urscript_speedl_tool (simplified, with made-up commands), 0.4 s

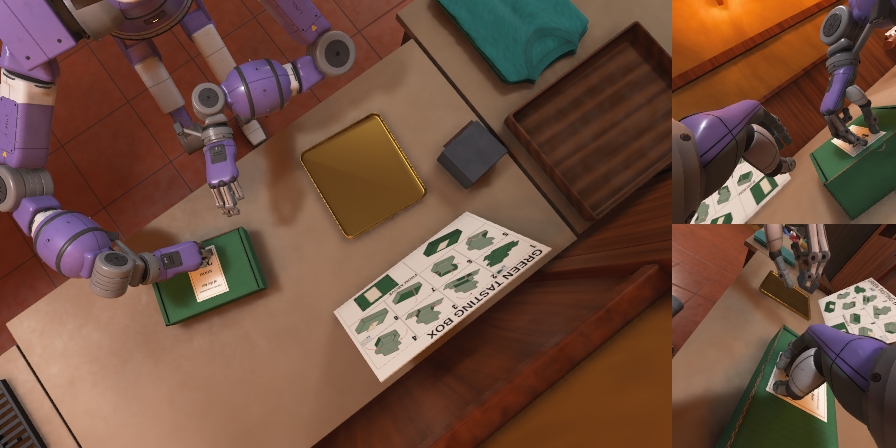R -331 1089 91, 0 100 0, 94 0 34, 18, tips 15 31 124, 23 63 126, 6 64 125, -10 40 66. L -226 1007 196, 22 72 -66, -13 69 71, 21, tips 15 -29 124, 24 -64 125, 6 -65 125, -10 -40 66. Base. Camera 1179, 0 99 15, 100 0 0

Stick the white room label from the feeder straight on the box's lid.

right: speedl(in_tool([-0.018, 0.001, 0.000, 0.00, 0.00, 0.00]), a=5)
right: rq_move(206)
right: set_thumb([0.003, 0.000, 0.000])
right: set_index([0.000, 0.000, 0.000])
right: set_middle([0.003, 0.000, 0.000])
right: set_ring([0.000, 0.000, 0.000])
left: speedl(in_tool([0.000, 0.000, 0.000, 0.00, 0.00, 0.00]), a=5)
left: rq_move(199)
left: set_thumb([0.000, 0.000, 0.000])
left: set_index([0.000, 0.000, 0.000])
left: set_middle([0.000, 0.000, 0.000])
left: set_ring([0.000, 0.000, 0.000])
set_base([0.000, 0.000, 0.000])
